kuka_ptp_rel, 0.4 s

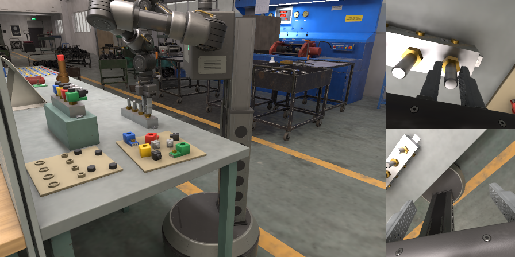R joints 127 34 -85 142 -79 38 -156, 334 -194 1163, 0 0 -100, 0 -100 0, 110. L joints 103 6 -118 138 -62 -9 68, 322 106 922, 0 0 -100, -53 85 0, 26. Torso joints 760. Base. Camera 269 1306 1253, -12 -94 -33, -99 13 0

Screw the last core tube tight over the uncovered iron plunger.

R: PTP_REL {A1 -0.16, A2 -0.01, A3 -0.06, A4 0.15, A5 0.07, A6 -0.22, A7 0.14}
L: PTP_REL {A1 0.34, A2 -0.42, A3 -0.93, A4 -0.10, A5 0.90, A6 -0.40, A7 34.31}
L: GRIP(0.0)
SET_torso({t1 1.4})
